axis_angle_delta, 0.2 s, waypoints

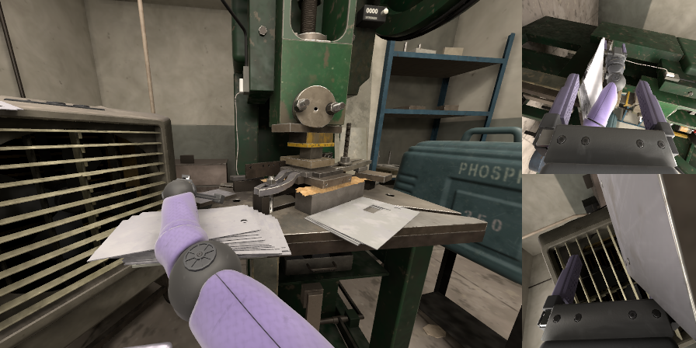R 702 -337 39, 83 -50 -26, -13 27 -95, 68. L 544 10 83, 62 -76 -21, 13 -17 98, 68. Head -52 12. Camera 192 -74 210, 60 -77 -21, -78 -62 1

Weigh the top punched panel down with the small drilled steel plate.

right position: -0.3 0.2 1.7; rotation: -0.87 -0.44 -0.20 5.4; gripper: 6.8
left position: 0.0 0.0 0.0; rotation: -0.43 0.69 -0.58 0.1
head: 0.0 0.1
